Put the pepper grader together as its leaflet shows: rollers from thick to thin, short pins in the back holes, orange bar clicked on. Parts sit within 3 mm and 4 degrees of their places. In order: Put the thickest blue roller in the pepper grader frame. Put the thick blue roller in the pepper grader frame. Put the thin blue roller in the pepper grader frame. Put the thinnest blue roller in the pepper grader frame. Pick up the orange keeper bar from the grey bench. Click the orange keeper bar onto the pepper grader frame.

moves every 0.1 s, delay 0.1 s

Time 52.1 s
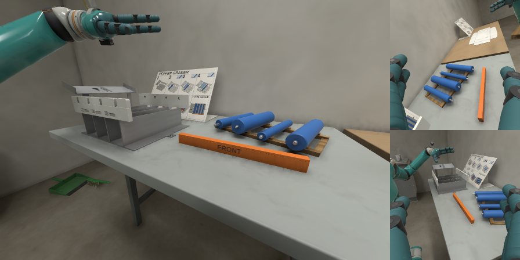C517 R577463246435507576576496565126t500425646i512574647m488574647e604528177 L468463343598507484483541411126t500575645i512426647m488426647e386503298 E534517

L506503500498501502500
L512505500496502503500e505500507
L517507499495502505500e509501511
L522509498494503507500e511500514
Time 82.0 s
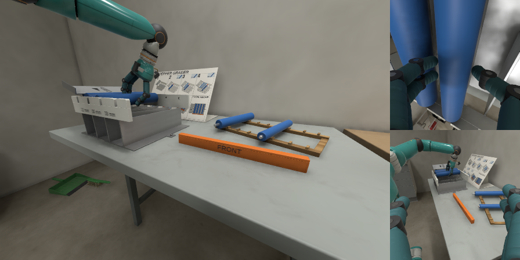C517 R577463246435507576576496565126t500425646i512574647m488574647e604528178 L439508381450586505577547457047t500532645i512468647m488468646e413447328 E534517

L511482498
L516474498e509491502
L525473495501502498500e511490503
L536478488502505496500e511491503
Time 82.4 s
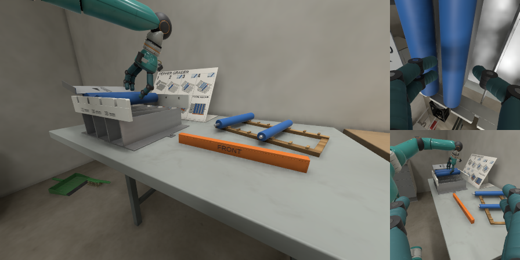C517 R577463246435507576576497565126t500425646i512574647m488574647e604528178 L444500380450587506577547457049t500534645i512467647m488467646e416445328 E534517

L543485483504507495500
L547490481505508494500
L549494481505508493500
L551496483505508493500
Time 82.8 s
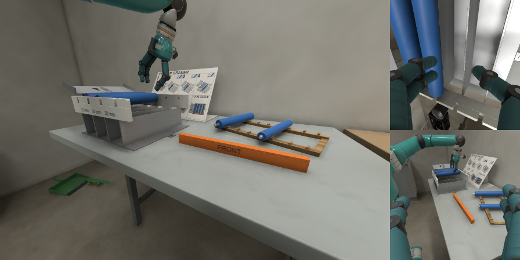C517 R577463246435507576576496565126t500425646i512574647m488574647e604528178 L461494374457589515576544452049t500534645i512467647m488467646e420442329 E534517

L552498486505509493500e520494506
L552501489505509492500
L552504492505509492500
L552508496505509493500
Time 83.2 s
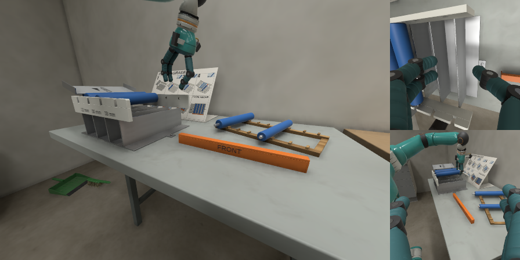C517 R577463246435507576576496565126t500425646i512574647m488574647e604528178 L483493368470591527574540446049t500534645i512467647m488467646e428440332 E534517

L552510500505509493500
L551512503505509493500e529502506
L550513504506509493500
L551514505506509492500
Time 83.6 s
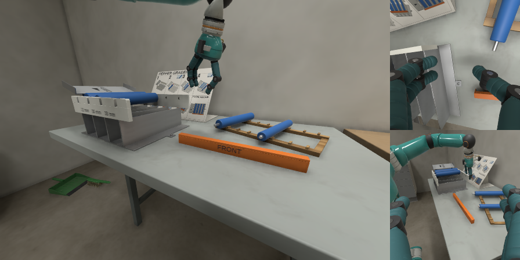C517 R577463246435507576576497565126t500425646i512574647m488574647e604528178 L506497368483592536570537439049t500534645i512467647m488467646e441441336 E534517

L551515506506509492500
L550515506505509493500
L548517507505509493500
L543520509506509492500e522511501
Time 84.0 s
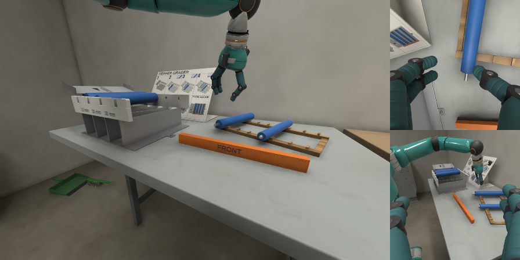C517 R577463246435507576576496565126t500425646i512574647m488574647e604528178 L531504371500589545565535432049t500534645i512467647m488467646e455445338 E534517

L532520510505508493500e516510501
L518516509504506495500e505512502
L507511507e500509502
L501507503501501499500e499505501
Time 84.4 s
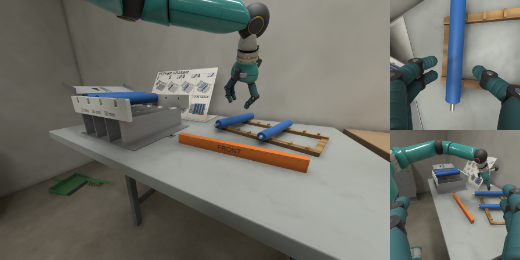C517 R577463246435507576576496565126t500425646i512574647m488574647e604528178 L543512374512586550561534428049t500534645i512467647m488467646e462450338 E534517

Le500500500
hold
hold
hold
L501506504
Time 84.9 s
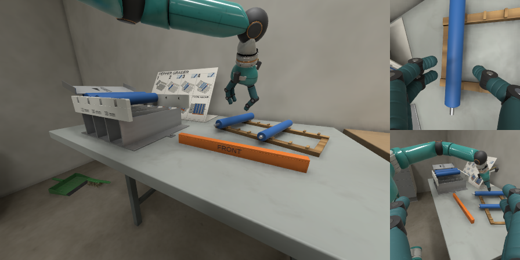C517 R577463246435507576576497565126t500425646i512574647m488574647e604528178 L543513375512585551561534428049t500534645i512467647m488467646e462451338 E534517

L502514508500501500500
L504524514
L504529517
L504528517
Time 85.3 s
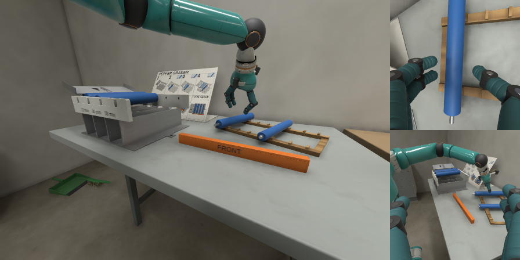C517 R577463246435507576576496565126t500425646i512574647m488574647e604528178 L544518378513585550560534428049t500534645i512467647m488467646e463455339 E534517

L503523514501501500500e508511500
L503518511e506506499
L503513508e504506499
L501508505
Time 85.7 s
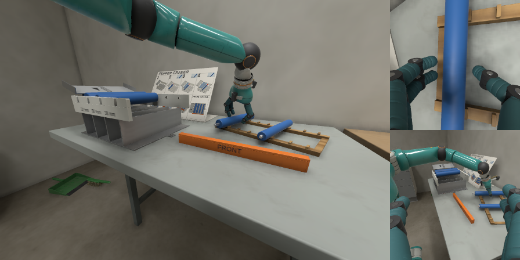C517 R577462246435507576576497565126t500425646i512574647m488574647e604528178 L545529384513585551559534427049t500534645i512467647m488467646e467460339 E534518

hold
hold
hold
Lt500496501i500505500m500505500
hold
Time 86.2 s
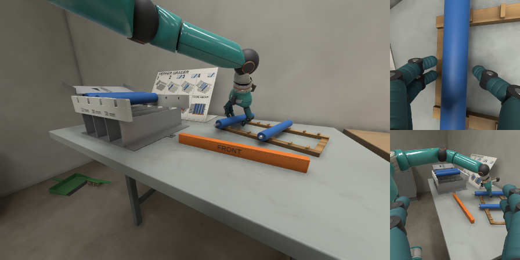C517 R577463246435507576576496565126t500425646i512574647m488574647e604528178 L546531386513585551560534427049t500534645i512467647m488467646e468461339 E534517

Lt500496500i500505500m500505500
Lt500495500i500505500m500505500
Lt500495500i500505500m500505500
Lt500495500i500505500m500505500
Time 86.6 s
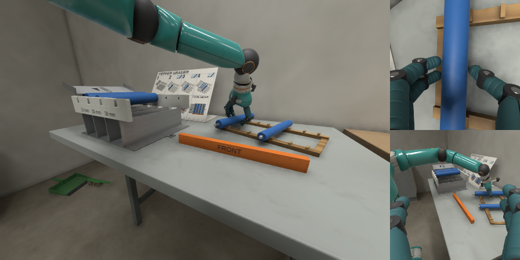C517 R577463246435507576576496565126t500425646i512574647m488574647e604528178 L546531386513585551560534427038t500528645i512474647m488474646e468461339 E534517

Lt500495500i500505500m500505500
Lt500499500i500500499m500501500
Lt500485495i500511497m500510497
Lt500471487i500522492m500521492
Lt500462479i500531487m500530487
hold
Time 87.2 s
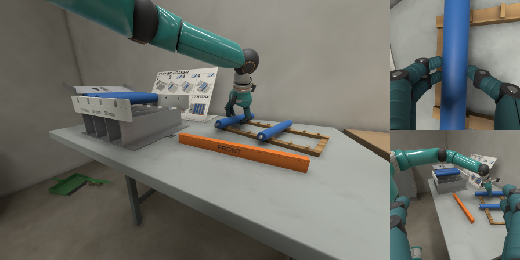C517 R577463246435507576576497565126t500425646i512574647m488574647e604528178 L546531386513585551560534427030t500524645i512476646m488477646e468461339 E534517

L500495499i500531487m500530487
L499488497
L499476494
L497465490
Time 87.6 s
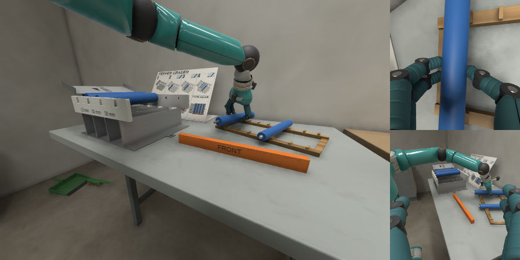C517 R577463246435507576576497565126t500425646i512574647m488574647e604528177 L545528385513585551559534427028t500522644i512477646m488477646e467460339 E534517

L492457486499499499500
Re500501500 L483458482499498499500e479475499
L472463479499496499500e470474498
L462471476498495499500
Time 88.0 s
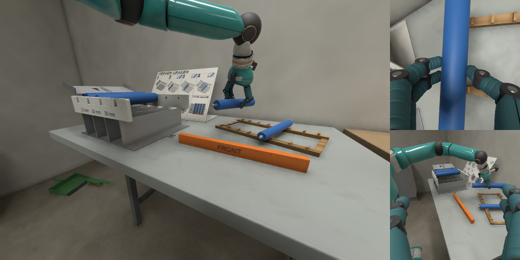C517 R577463246435507576576497565126t500425646i512574647m488574647e604528178 L542513379513585551561534428028t500522644i512477646m488477646e461452339 E534517

L456476475498494499500
L454477475498494499500
L452479477498494498500
L450480479498494498500
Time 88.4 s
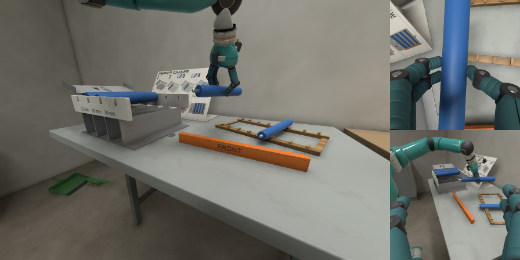C517 R577462246435507576576496565126t500425646i512574647m488574647e604528178 L524501369511586550567531432028t500522644i512477646m488477646e443444337 E534517

L448482483498493498500e452490484
L446485487498493499500e452493481
L445487492498493499500e450497477
L444490497497493499500e451501474
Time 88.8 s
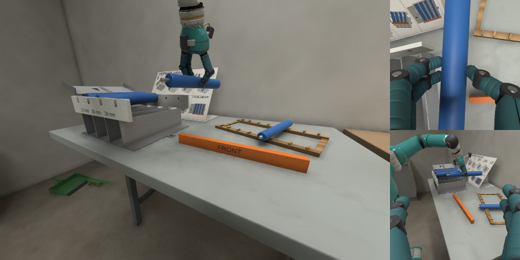C517 R577463246435507576576496565126t500425646i512574647m488574647e604528178 L499493361509587549574528439028t500522644i512477646m488477646e422441330 E534517

L444492502497494498500e452503470
L444494507498494498500
L443497511498494499500
L444499513498494499500
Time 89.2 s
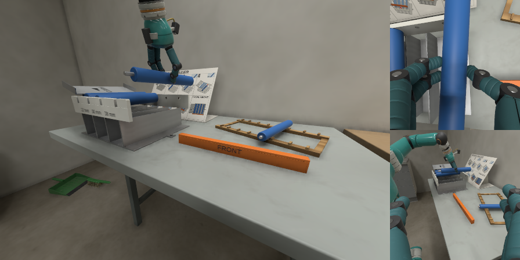C517 R577463246435507576576496565126t500425646i512574647m488574647e604528178 L475490363507588547580523445028t500522644i512477646m488477646e401442317 E534517

L449504514499494499500
L456513512499495499500e477506473
L468518509499496499500e485507482
L484519505
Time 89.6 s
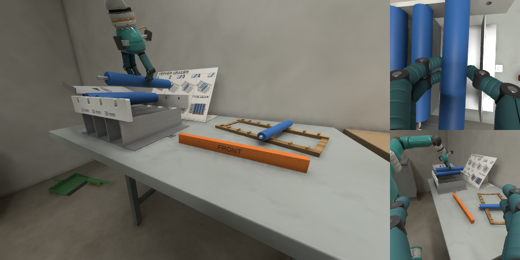C517 R577463246435507576576497565126t500425646i512574647m488574647e604528178 L455494368504589546585521451028t500522644i512476646m488477646e388444304 E534517

L495513501
L499506499
hold
hold
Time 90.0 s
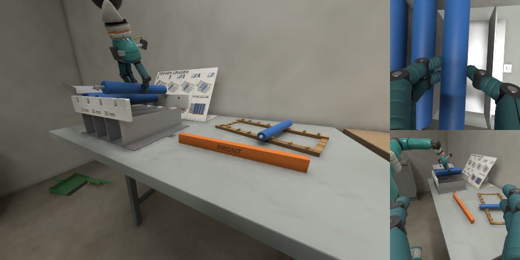C517 R577463246435507576576496565126t500425646i512574647m488574647e604528178 L452499369504589546585520452028t500522644i512476646m488477646e386446301 E534517

L500500500
L500501500501500500500
L500502499502500499500
L499503498502500499500
L499504498502500499500t500465481i500532486m500531486
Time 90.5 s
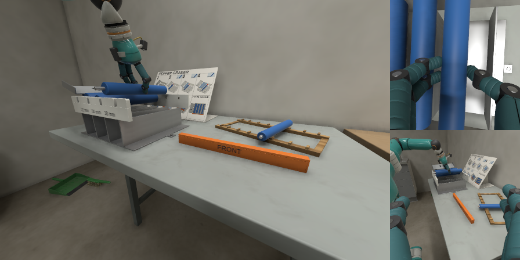C517 R577463246435507576576496565126t500425646i512574647m488574647e604528178 L452499369505588547585521452028t500522644i512476646m488477646e386446301 E534517

L499505499
L499505500
L500504500
L500504499
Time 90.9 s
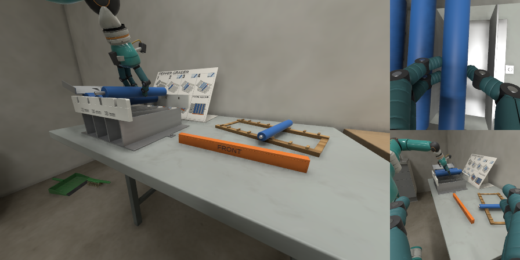C517 R577463246435507576576496565126t500425646i512574647m488574647e604528178 L452502369506587548586521453028t500522644i512477646m488477646e385446300 E534517

L500505499
L500505500
L500505500
L500504500
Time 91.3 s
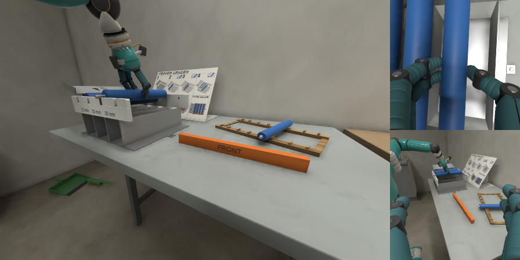C517 R577463246435507576576496565126t500425646i512574647m488574647e604528178 L452504368506587548586521453028t500522644i512477646m488477646e385446300 E534517

L500504500
L500504500
L500505500
L500505500
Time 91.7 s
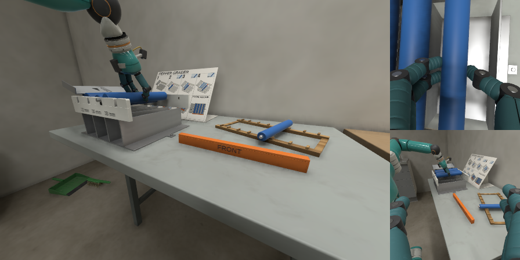C517 R577463246435507576576496565126t500425646i512574647m488574647e604528178 L452506369506587548586521453028t500522644i512477646m488477646e386446300 E534517

L500504500
L501502502
L502501503
L503500504
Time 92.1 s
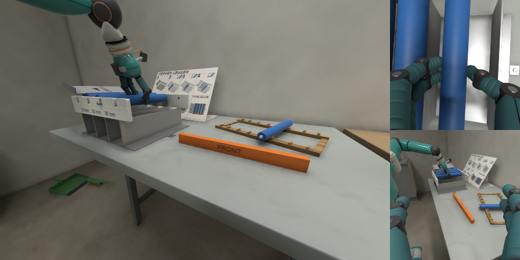C517 R577463246435507576576496565126t500425646i512574647m488574647e604528178 L452508369506587548586521453028t500522644i512477646m488477646e386445301 E534517

L503499504
L503499505
L502499504
hold
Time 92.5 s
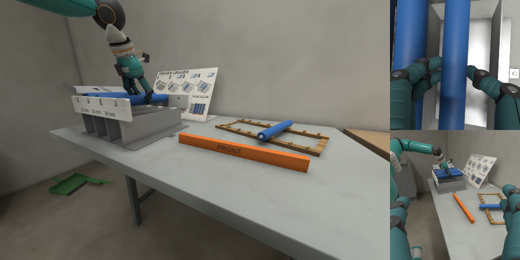C517 R577463246435507576576496565126t500425646i512574647m488574647e604528178 L453508371506587548586521453028t500522644i512477646m488477646e387445303 E534517

hold
Lt500473488i500525491m500524490
Lt500490497i500509498m500509498
Lt500501500i500499500m500499500
Lt500502500i500498500m500498500
Lt500503500i500497500m500497500
Lt500503500i500497500m500497500
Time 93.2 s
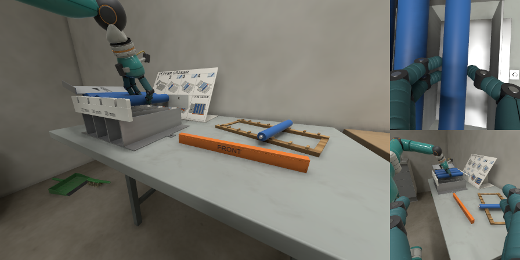C517 R577463246435507576576496565126t500425646i512574647m488574647e604528178 L453508371506587548586521453033t500525645i512475647m488475647e387445303 E534517

L500501500
Lm500498500
L500500499t500502500i500499500
L500494496m500499500
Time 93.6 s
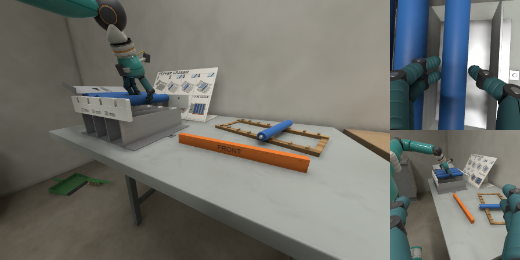C517 R577463246435507576576496565126t500425646i512574647m488574647e604528178 L453508371506587548586521453039t500528645i512472647m488472647e388445303 E534517

L499487493t500502501m500499500
L499478488
L503473484500501500500
L519475484499502501500
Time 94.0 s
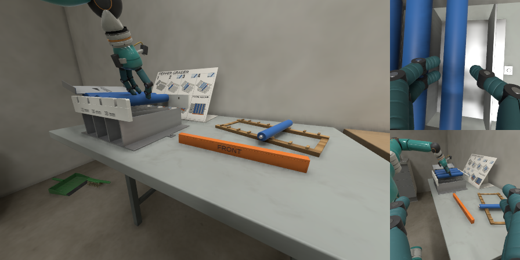C517 R577463246435507576576496565126t500425646i512574647m488574647e604528178 L453501367506587549586521453041t500530646i512472647m488471647e386445301 E534517

L536481487499502503500
L548488490498503504500
L552492492498503504500
L553494493498503503500
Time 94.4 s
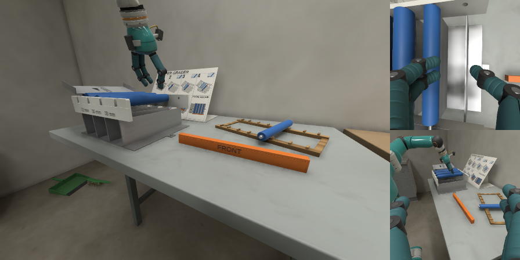C517 R577463246435507576576497565126t500425646i512574647m488574647e604528178 L466494362504588547583523450042t500530646i512472647m488471647e393444310 E534517

L553496492499503503500e546493536
L553499492499504503500e551493532
L553501492499504504500e552493528
L553505492498503504500e554494524
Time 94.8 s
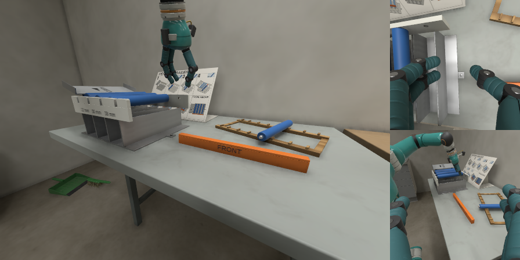C517 R577463246435507576576496565126t500425646i512574647m488574647e604528178 L492493359502589545579526444042t500530646i512472647m488471647e413441325 E534517

L553506491499503503500
L552507491499503503500
L552509491499504503500
L552510492499504503500
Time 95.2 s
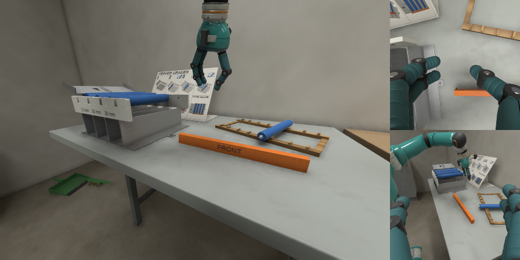C517 R577463246435507576576496565126t500425646i512574647m488574647e604528178 L514495355499590543575529440042t500530646i512472647m488471647e437439334 E534517

L552509492499503503500e554503503
L552509491499503503500e554501498
L552509491499504503500
L552509491499504503500
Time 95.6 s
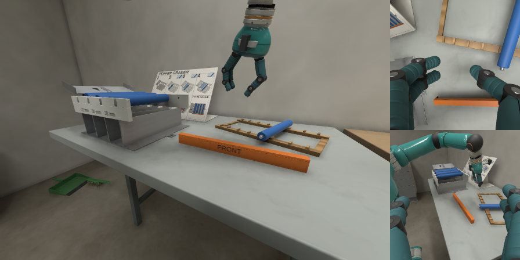C517 R577463246435507576576496565126t500425646i512574647m488574647e604528178 L536500351496591541570531436042t500530646i512472647m488471647e461441336 E534517

L552509491499504502500
L552510491499504502500
L551511492499503503500e552509478
L547514494499503503500
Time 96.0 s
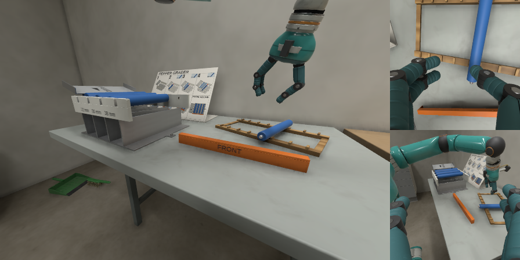C517 R577462246435507576576496565126t500425646i512574647m488574647e604528178 L559504347494592539565533432042t500530646i512472647m488471647e484445331 E534517

L541516497499504503500
L526518502499503502500
L512515504500502501500
L503509504
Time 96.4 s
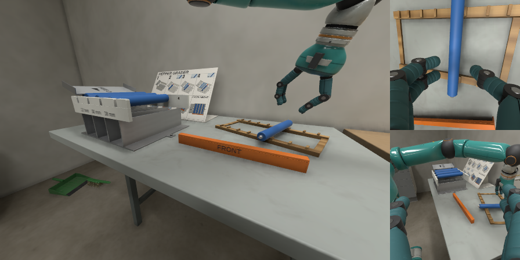C517 R577463246435507576576497565126t500425646i512574647m488574647e604528178 L573511346491593537561534428042t500530646i512472647m488471647e503451321 E534517

hold
hold
hold
L499506503
L499514507
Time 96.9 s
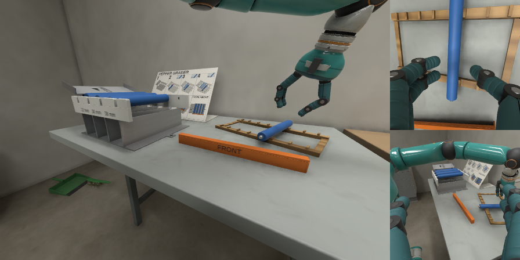C517 R577463246435507576576496565126t500425646i512574647m488574647e604528178 L574513347492592537560535428042t500530646i512472647m488471647e504453321 E534517

L498525512
L497531514
L497531514500501500500
L498526511
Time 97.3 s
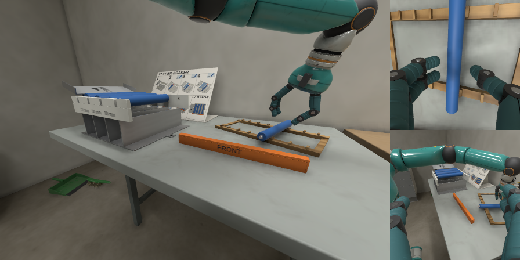C517 R577463246435507576576496565126t500425646i512574647m488574647e604528178 L573522351492592537560534428042t500530646i512472647m488471647e504459322 E534517

L499520508e500510500
L499515507e502505499
L499508504
hold
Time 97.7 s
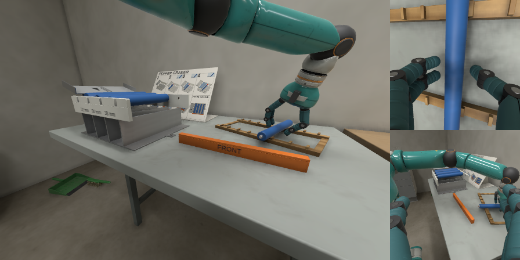C517 R577463246435507576576497565126t500425646i512574647m488574647e604528178 L572531355492592537560535428042t500530646i512472647m488471647e504463322 E534518

hold
L500500500
Lt500495500i500504500m500504500
Li500505500m500505500
Lt500494500i500505500m500505500
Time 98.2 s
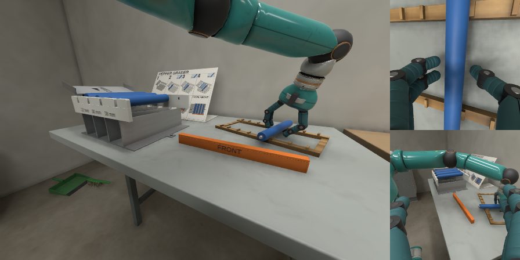C517 R577463246435507576576496565126t500425646i512574647m488574647e604528178 L572532356492592537560534428040t500529646i512472647m488472647e504464322 E534517

Lt500494500i500505500m500505500
Lt500494500i500505500m500505500
Lt500494500i500505500m500505500
Lt500499500i500505500m500505500
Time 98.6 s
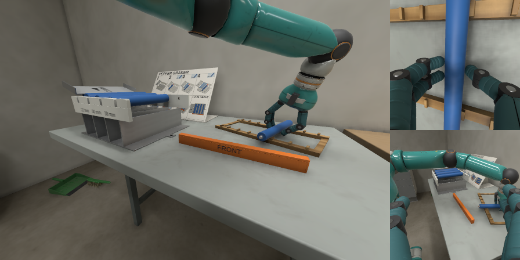C517 R577463246435507576576496565126t500425646i512574647m488574647e604528178 L572532356492592537560534428027t500522646i512478647m488478647e504464322 E534517

Lt500493497i500505498m500505498
Lt500478490i500517494m500516494
Lt500465480i500526488m500526488
L500499500t500462477i500529486m500529486
L500492498t500464478i500530486
